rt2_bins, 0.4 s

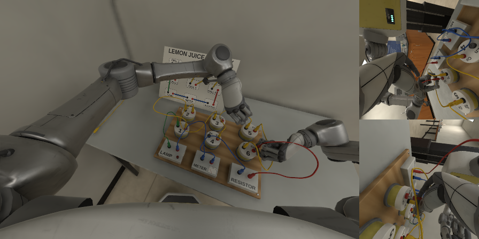R 367 -313 107, 42 76 -50, -87 49 1, 0, tips 18 39 122, 20 61 123, 7 48 68, -11 47 60. L 432 -233 228, -15 -73 -67, 98 -19 0, 10, tips 17 -32 122, 18 -70 124, 7 -47 80, -11 -43 71. Base. Camera 129 -1 617, 59 2 -81, 4 -100 0

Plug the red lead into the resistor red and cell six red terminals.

0 128 128 123 128 128 128 255 128 128 128 128 128 128 128 128 128 128 128 128 128 128 128 128 128 128 230 128 128 128 128 128 128 128 128 128 128 128 128 128 128 128
